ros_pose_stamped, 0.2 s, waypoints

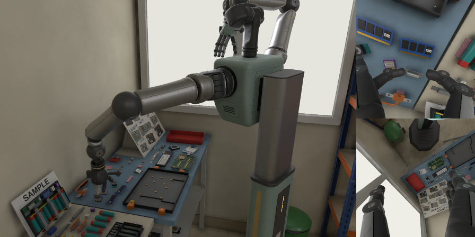R 293 -179 603, 0 0 -100, 0 100 0, 126, tips 0 -75 145, 23 74 147, 0 74 147, -23 74 147. L 402 562 29, 4 -6 -100, -69 72 -7, 38, tips 0 29 129, 23 -101 130, 0 -27 131, -23 -101 130. Base. Camera -615 1117 790, 66 -67 -34, -71 -70 0
right_pose: {position: {x: 0.2928, y: -0.1786, z: 0.6033}, orientation: {x: 0.001, y: -1.000, z: -0.001, w: 0.000}}
right_gripper: {position: 0.1261}
right_thumb: {thumb_x: 0.0000, thumb_y: -0.0753, thumb_z: 0.1451}
right_index: {index_x: 0.0230, index_y: 0.0737, index_z: 0.1467}
right_middle: {middle_x: 0.0000, middle_y: 0.0736, middle_z: 0.1467}
right_ring: {ring_x: -0.0230, ring_y: 0.0736, ring_z: 0.1467}
left_pose: {position: {x: 0.4016, y: 0.5623, z: 0.0291}, orientation: {x: -0.372, y: 0.928, z: -0.033, w: 0.008}}
left_gripper: {position: 0.0382}
left_thumb: {thumb_x: 0.0000, thumb_y: 0.0288, thumb_z: 0.1289}
left_index: {index_x: 0.0230, index_y: -0.1013, index_z: 0.1304}
left_middle: {middle_x: 0.0000, middle_y: -0.0271, middle_z: 0.1309}
left_ring: {ring_x: -0.0230, ring_y: -0.1013, ring_z: 0.1304}
base: {forward: 0.0000, left: 0.0000, turn_left: 0.000}

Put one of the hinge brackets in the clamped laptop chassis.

right_pose: {position: {x: 0.2921, y: -0.1785, z: 0.6038}, orientation: {x: 0.001, y: -1.000, z: 0.000, w: 0.000}}
left_pose: {position: {x: 0.4241, y: 0.5772, z: 0.0233}, orientation: {x: -0.255, y: 0.966, z: -0.035, w: 0.010}}
left_gripper: {position: 0.0375}
left_thumb: {thumb_x: 0.0000, thumb_y: 0.0290, thumb_z: 0.1290}
left_index: {index_x: 0.0230, index_y: -0.1028, index_z: 0.1290}
left_middle: {middle_x: 0.0000, middle_y: -0.0272, middle_z: 0.1308}
left_ring: {ring_x: -0.0230, ring_y: -0.1028, ring_z: 0.1290}
base: {forward: -0.0005, left: 0.0003, turn_left: 0.000}
